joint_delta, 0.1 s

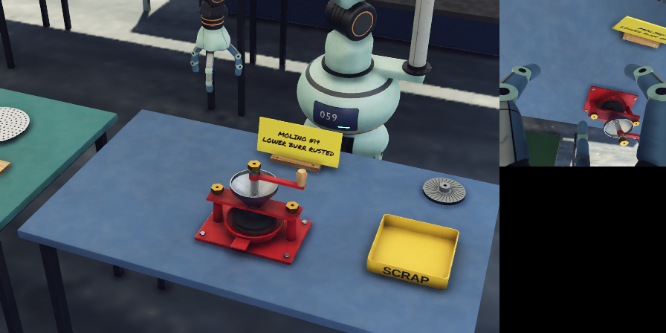R joints 37 17 100 3 59 -111, 381 -280 1095, 0 0 -100, 30 96 0, 123, tips 0 -70 147, 60 35 147, -60 34 147. Torso joints 308. Base. Camera 2041 475 2047, -77 -30 -57, -36 93 0

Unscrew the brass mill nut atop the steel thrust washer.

R449517475496506768484t500506500i490495500m510495500 B500500500
